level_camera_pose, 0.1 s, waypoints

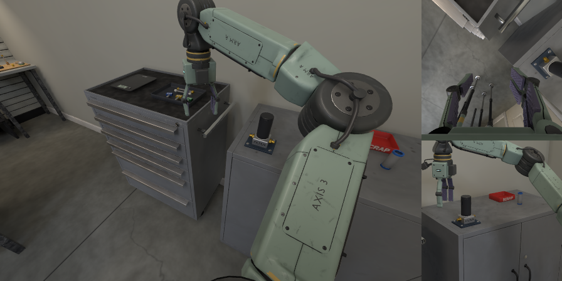R -33 275 492, 0 100 0, 97 0 24, 75. Camera 458, 0 64 77, 100 0 0
R492569373500600500597500524075

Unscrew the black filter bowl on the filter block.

R508568376500600500589500454075
